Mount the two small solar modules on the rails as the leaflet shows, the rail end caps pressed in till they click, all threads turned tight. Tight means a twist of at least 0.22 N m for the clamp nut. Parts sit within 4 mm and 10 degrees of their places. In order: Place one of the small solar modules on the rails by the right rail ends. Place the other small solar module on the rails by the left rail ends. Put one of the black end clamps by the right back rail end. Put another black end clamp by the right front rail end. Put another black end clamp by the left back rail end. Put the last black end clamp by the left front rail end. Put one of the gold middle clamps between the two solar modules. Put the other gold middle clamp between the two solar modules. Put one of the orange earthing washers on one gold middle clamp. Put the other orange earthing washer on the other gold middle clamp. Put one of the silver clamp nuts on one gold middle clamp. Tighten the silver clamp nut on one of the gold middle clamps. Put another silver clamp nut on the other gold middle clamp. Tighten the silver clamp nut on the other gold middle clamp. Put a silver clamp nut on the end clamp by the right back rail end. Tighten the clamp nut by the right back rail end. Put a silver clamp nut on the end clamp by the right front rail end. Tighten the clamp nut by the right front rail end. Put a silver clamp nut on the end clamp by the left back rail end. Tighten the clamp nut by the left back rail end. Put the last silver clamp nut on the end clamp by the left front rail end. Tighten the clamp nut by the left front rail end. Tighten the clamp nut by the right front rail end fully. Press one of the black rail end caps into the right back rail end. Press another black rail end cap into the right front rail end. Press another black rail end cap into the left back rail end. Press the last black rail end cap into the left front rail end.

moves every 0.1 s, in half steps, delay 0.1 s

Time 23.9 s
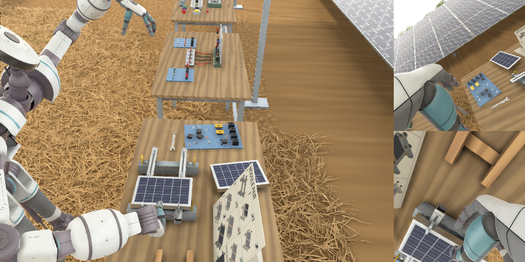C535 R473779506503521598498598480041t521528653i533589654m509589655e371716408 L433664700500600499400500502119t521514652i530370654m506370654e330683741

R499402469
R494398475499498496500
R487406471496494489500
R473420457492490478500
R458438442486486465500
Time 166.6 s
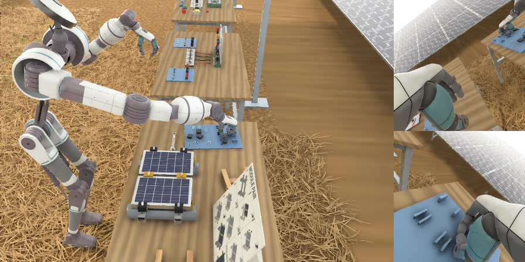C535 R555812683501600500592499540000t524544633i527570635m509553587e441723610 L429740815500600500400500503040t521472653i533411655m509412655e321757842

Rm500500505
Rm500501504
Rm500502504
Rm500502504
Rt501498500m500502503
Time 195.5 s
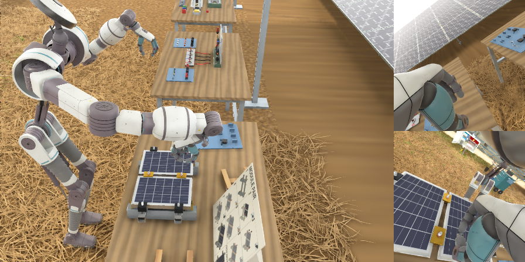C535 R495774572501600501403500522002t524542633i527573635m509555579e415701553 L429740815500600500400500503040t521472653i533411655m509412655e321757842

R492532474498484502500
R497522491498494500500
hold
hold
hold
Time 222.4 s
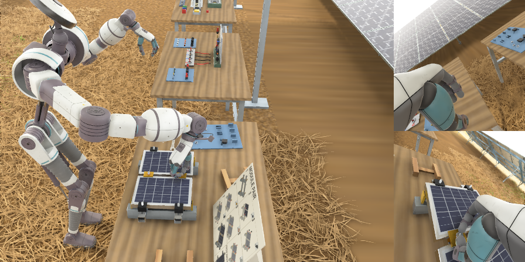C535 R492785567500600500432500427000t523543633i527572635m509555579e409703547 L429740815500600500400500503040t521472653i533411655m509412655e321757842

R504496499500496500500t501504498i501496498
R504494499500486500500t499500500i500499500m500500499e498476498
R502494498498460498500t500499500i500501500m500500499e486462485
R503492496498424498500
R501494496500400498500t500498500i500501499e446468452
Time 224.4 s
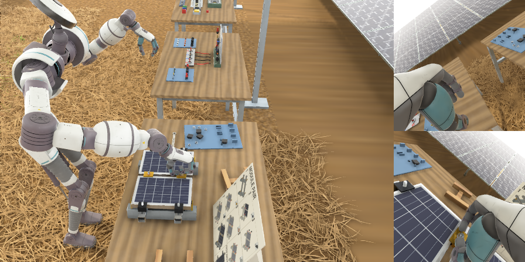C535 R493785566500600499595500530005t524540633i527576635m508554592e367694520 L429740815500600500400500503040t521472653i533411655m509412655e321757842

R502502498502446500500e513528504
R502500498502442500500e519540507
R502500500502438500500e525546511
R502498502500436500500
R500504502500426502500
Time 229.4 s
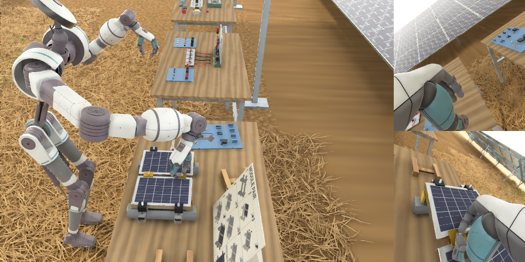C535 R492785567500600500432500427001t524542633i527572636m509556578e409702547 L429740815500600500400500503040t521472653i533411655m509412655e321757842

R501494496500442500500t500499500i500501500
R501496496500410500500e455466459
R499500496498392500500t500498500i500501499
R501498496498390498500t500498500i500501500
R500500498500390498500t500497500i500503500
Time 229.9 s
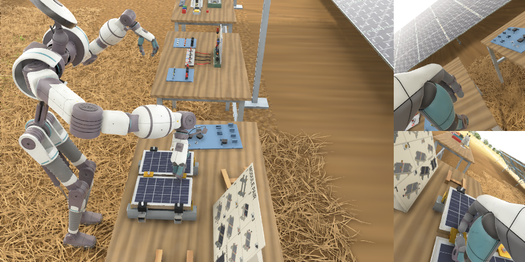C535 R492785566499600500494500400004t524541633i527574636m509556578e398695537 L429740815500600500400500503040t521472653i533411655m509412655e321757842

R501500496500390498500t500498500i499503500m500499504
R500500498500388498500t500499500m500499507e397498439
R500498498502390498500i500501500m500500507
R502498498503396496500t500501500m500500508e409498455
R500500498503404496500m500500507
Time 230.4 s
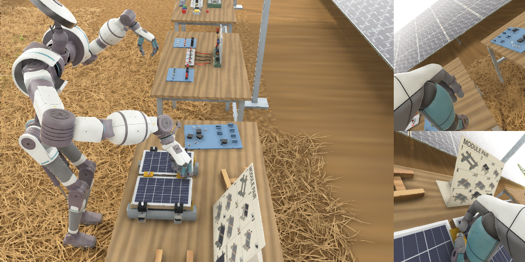C535 R493784566498600499580501439007t524539633i526577636m509555585e375695524 L429740815500600500400500503040t521472653i533411655m509412655e321757842

R502500500502414498500m500499506
R502498498502428498500m500500503
R502502498504436499500e477494492
R502500498504440499500
R504498499502442498500
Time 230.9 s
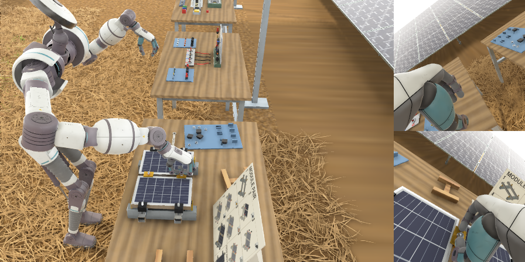C535 R493785566499600499600501499006t524540633i526577636m509554592e367695520 L429740815500600500400500503040t521472653i533411655m509412655e321757842

R502502498502444500500
R502500498502446500500
R502500500502446500500
R502500500502444500500e519530507
R502500500502440500500e523542510
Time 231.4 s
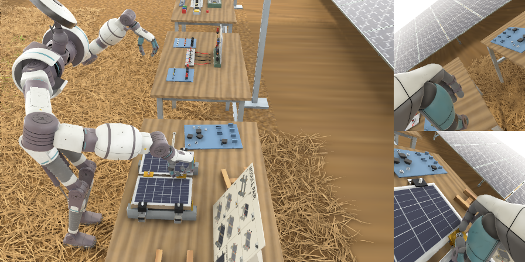C535 R493785566500600499585501552006t524540633i526577636m509554593e369697521 L429740815500600500400500503040t521472653i533411655m509412655e321757842

R500500500502438500500
R500502500500432500500
R502500502500420500500
R501500504500410502500
R501500504500400502500
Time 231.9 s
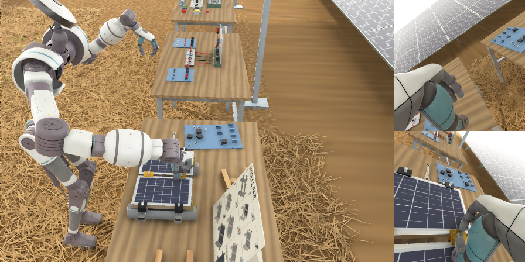C535 R493785566501600500538500593006t524540633i526577636m509554593e381705527 L429740815500600500400500503040t521472653i533411655m509412655e320757842

R501500504498394502500e606514564
R499504504497390504500
R500502502497394504500t500501500i500498500e602496575
R500500502497418504500t500505500i501494500
R500498500495450503500
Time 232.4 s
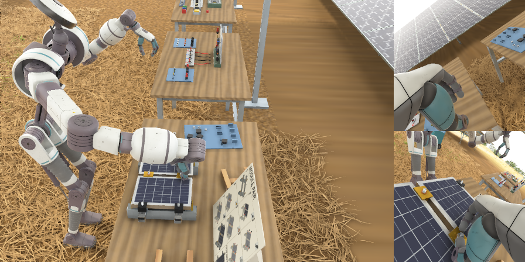C535 R493785567501600502448499586005t524540633i527576636m509554593e405707543 L430740815500600500400500503040t521472653i533411655m509412655e321757842

R498500500495490503500t500499500i501494500e514492513
R500500498496526501500t500501499i500498499
R501502496498564502500t501507496i501494496m500500497
R501502494498592500500t501512495i501490494m500499496e424498439
R499500494500606500500t502513494i502489493m500500496
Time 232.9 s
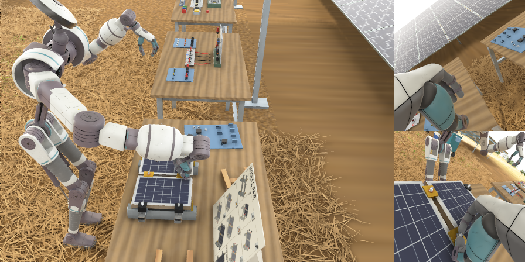C535 R494785567500600500455500590002t524541633i527572636m509555592e403707541 L429740815500600500400500503040t521472653i533411655m509412655e321757842

R499500494502610498500t502513494i503488493m500500496e395486428
R499502496502606498500m500500496
R497502495502600498500i502487493m500500496
R496500497502588498500m500500496e422480461
R496500497500576498500
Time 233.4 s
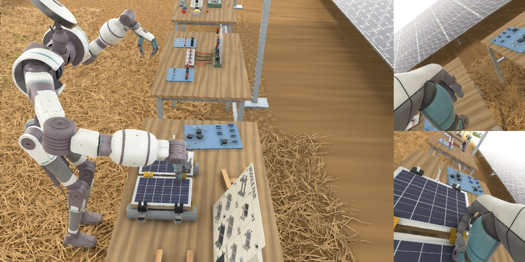C535 R494785566499600499545501589001t523542633i528572636m509554585e379704526 L429740815500600500400500503040t521472653i533411655m509412655e321758842

R498500498500568498500m500500496
R496502499500564498500
R496502499500560498500
R496500499500556498500m500501498
R498500502500554498500
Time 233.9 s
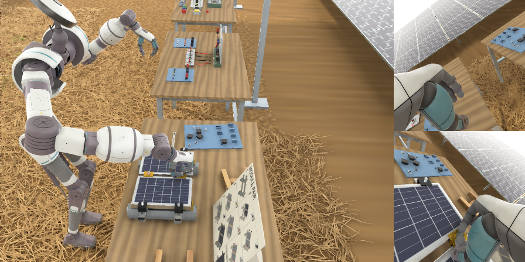C535 R493785566499600500591501542001t524542633i527572636m509554580e367699520 L429740815500600500400500503040t521472653i533411655m509412655e320757842

R498500502500556498500
R498500502500558500500
R498500502498560500500
R498500502498562498500
R498500502498570498500e525500509
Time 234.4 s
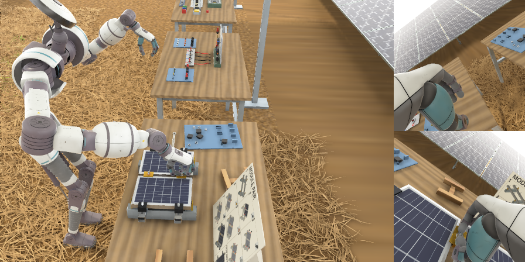C535 R493785566499600500600501493001t524542633i527572636m509555578e366699520 L429740815500600500400500503040t521472653i533411655m509412655e320757842

R498500502500582500500
R498500502500592500500
R499500504498600500500e577504534
R499500504498606500500
R499500504498610502500e598506554
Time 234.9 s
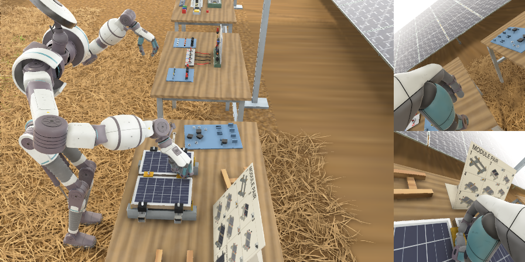C535 R492785566500600501565501424001t524542633i527572636m509555578e382700527 L429740815500600500400500503040t521472653i533411655m509412655e321757842

R500500502498610502500
R500500502498610502500e594514564
R500500502498610502500
R502500502498610502500e578522563
R502500502498600502500e563508554
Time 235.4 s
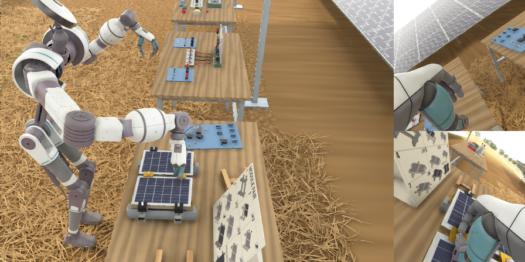C535 R492785566501600501473501404002t522542633i527572636m509555578e403705541 L429740815500600500400500503040t521472653i533411655m509412655e321757842

R502500502498574502500e547490541
R502498500500546502500e528486525
R502498498500522502500
hold
hold
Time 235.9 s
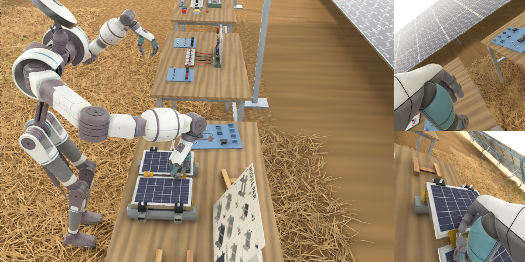C535 R492785567500600501432501427001t522542633i527571636m509555578e409703547 L429740815500600500400500503040t521472653i533411655m509412655e321757842

R502496498498492500500t503508497i501493496
R502494498498480500500t500501499i500499499
R503494496498452498500t500499500i500501500e479480480
R503494496500426498500
R500496498500412498500t500498500i500501500
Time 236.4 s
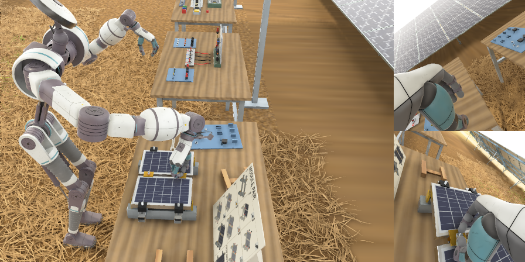C535 R492785566500600500451500413002t522542633i527572636m509555578e405700543 L430740815500600500400500503040t521472653i533411655m509412655e321757842

R498502498498410500500t501497500i500504500m500499504e443480453
R500500498498408498500t501494500i499507499m500499507
R500500498500408498500t502491501i499510499m500500507
R500500498500408498500i499508500m500500508e420490447
R501498496500414498500t501497500m500500507
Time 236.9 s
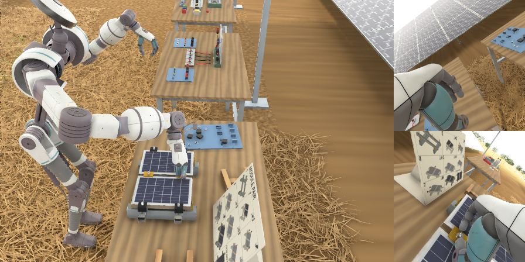C535 R492785566499600500531500405014t523534633i526581635m509555586e389697531 L430740815500600500400500503040t521472653i533411655m509412655e320757842

R500498498500444498500m500500505
Rm500500503
hold
hold
hold
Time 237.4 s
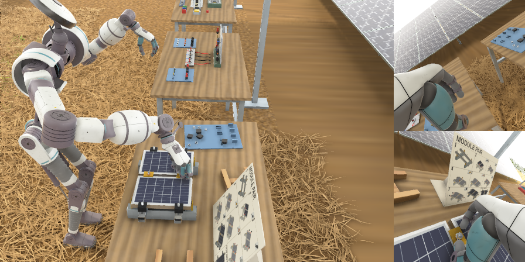C535 R492784566500600500560500420016t524532633i526584635m509554592e383696527 L429740815500600500400500503040t521472653i533411655m509412655e320757842

hold
R498498500
R498498500
hold
hold
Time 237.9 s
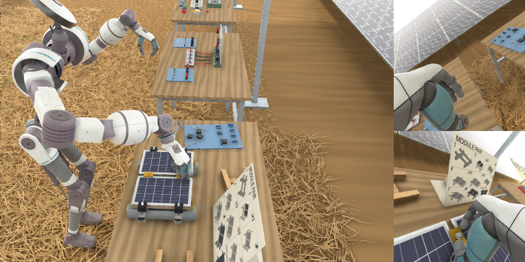C535 R492784566500600500560500420016t524532633i526584635m509554593e382696527 L429740815500600500400500503040t521472653i533411655m509412655e321757842

R502500500500488500500t500502500i500498500
R502498500500476500500t500505500i500495500
R502498498500472500500
R500498498500474500500i500496500e476494488
R500500500500484500500i500498500
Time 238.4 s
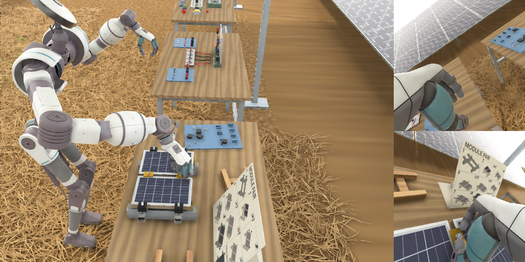C535 R492784566500600500573500432009t524537633i526579635m509554593e378696525 L429740815500600500400500503040t521472653i533411655m509412655e321757842

Rt500501500
Rt501500499i501497499m500500499
Rt500499500i500498500m500500501
Rt500502500i500496500m500500501
Rt500504500i500496500
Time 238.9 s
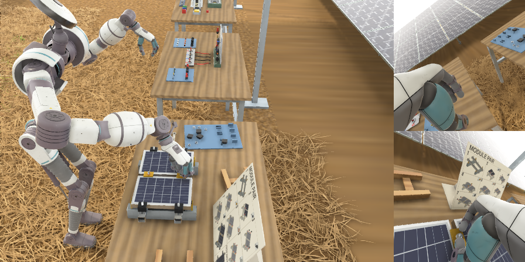C535 R493784566500600500575500434008t524537633i526576635m509554593e378696525 L430740815500600500400500503040t521472653i533411655m509412655e321757842

Rt500505500i501495500
Rt500504500i501495500
Rt500503500i501495500
Rt500503500i499500500
Rt500503499i500496498m500500499
Rt501512494i502488493m500500497
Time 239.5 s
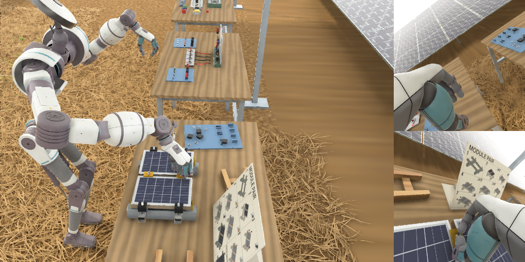C535 R493784566500600500575500434000t524543634i527571636m509554593e378696525 L429740815500600500400500503040t521472653i533411655m509412655e321757842

Rt503520488i504480487m500499496
Rt503523486i505477484m500499496
Rt503524486i505476484m500500496
Rt503524486m500500496
Rm500500496
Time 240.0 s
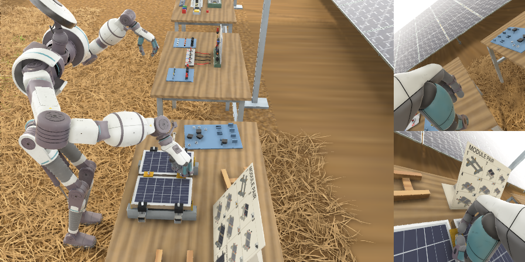C535 R492784566500600500575500433000t524543634i528571636m509554587e378696525 L429740815500600500400500503040t521472653i533411655m509412655e321757842

R500502500500502500500m500500496
R498502500500518500500
R498502500500534500500m500500496
R496502499500544500500
R494502499500548500500e539498521
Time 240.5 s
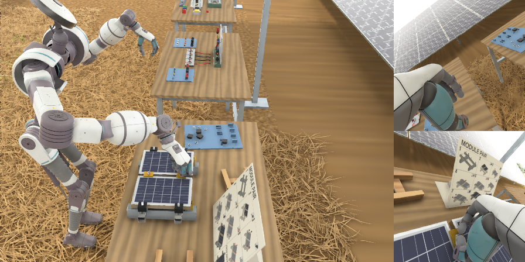C535 R493784566500600500560500420000t522544634i528570636m509554581e382696527 L430740815500600500400500502040t521472653i533411655m509412655e321757842

R492502499500548500500m500502498
R490502498500548500500
R490502500500548500500
R488502500500548502500e537502523
R487502502500548502500e538500525
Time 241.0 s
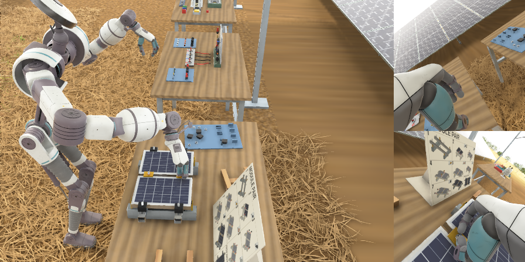C535 R492784566501600501522500402000t522544634i528570636m509556579e392697533 L430740815500600500400500502040t521472653i533411655m509412655e321757842

R487502502500544502500
R487502502500530502500
hold
hold
Rt505518490i502481489
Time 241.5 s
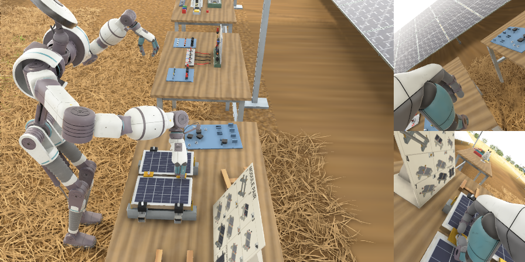C535 R492784566500600500501500400000t521543634i528571636m509556579e397697536 L430740815500600500400500503040t521472653i533411655m509412655e321757842

Rt502507497i501493497
Rt499500500i499500500
Rt499499500i499501500
Rt499498500i499501500
Ri500502500
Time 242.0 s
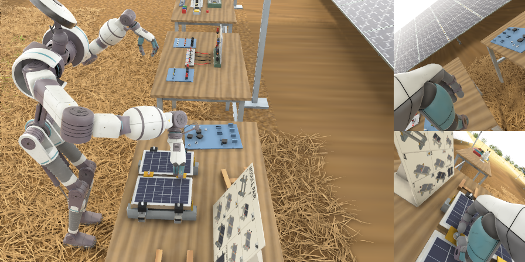C535 R490784566500600500501500400000t521543634i528571636m509556579e396697536 L429740815500600500400500503040t521472653i533411655m509412655e321757842

Rt500496500i500504500
Rt501494500i499507500m500499504
Rt502492500i498509499m500500507
Rt503493500i498508499m500500507
Rm500500507
